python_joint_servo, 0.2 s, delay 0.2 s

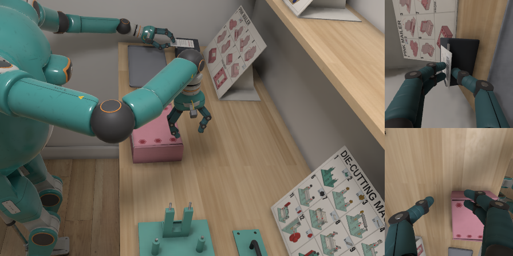R joints 92 59 -66 90 89 -91 -130, 540 -201 1000, 11 0 -99, -99 -3 -11, 58, tips 0 -38 145, 12 37 146, -12 37 147. L joints 21 60 -3 64 128 -22 -72, 609 593 897, 96 -9 -25, -25 3 -97, 9, tips 0 13 146, 12 -13 147, -12 -13 147. Torso joints 470. Base. Camera 292 -1074 1723, 22 75 -62, 97 -18 13
right.servo_j([1.605, 1.029, -1.149, 1.579, 1.559, -1.588, -2.269])
right.gripper.move(0.058)
right.move_thumb(0.000, -0.038, 0.145)
right.move_index(0.012, 0.037, 0.146)
right.move_middle(-0.012, 0.037, 0.147)
left.servo_j([0.367, 1.043, -0.046, 1.111, 2.231, -0.380, -1.256])
left.gripper.move(0.009)
left.move_thumb(0.000, 0.013, 0.146)
left.move_index(0.012, -0.013, 0.147)
left.move_middle(-0.012, -0.013, 0.147)
torso.move(0.470)
base.move(0.000, 0.000, 0.000)

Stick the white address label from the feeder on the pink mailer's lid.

right.servo_j([1.605, 1.028, -1.149, 1.578, 1.558, -1.588, -2.269])
right.move_thumb(0.000, -0.039, 0.145)
right.move_index(0.012, 0.038, 0.146)
right.move_middle(-0.012, 0.038, 0.147)
left.servo_j([0.368, 1.043, -0.046, 1.110, 2.231, -0.381, -1.256])
left.gripper.move(0.000)
left.move_thumb(0.000, 0.007, 0.146)
left.move_index(0.012, -0.005, 0.147)
left.move_middle(-0.012, -0.005, 0.147)
